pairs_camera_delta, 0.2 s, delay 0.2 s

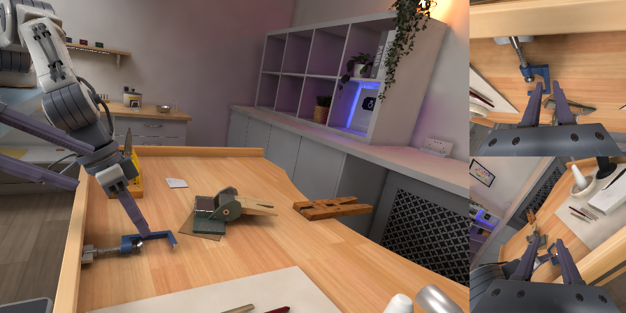R -198 11 336, 75 41 52, -15 87 -47, 36. L -176 135 521, 35 87 35, -44 -18 88, 21. Camera 321, 14 -95 -27

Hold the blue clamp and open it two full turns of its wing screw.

R: position x=+0 y=+0 z=+0 | L: position x=+2 y=+9 z=+3 rotation rx=-0.1 ry=+0.1 rz=-0.1
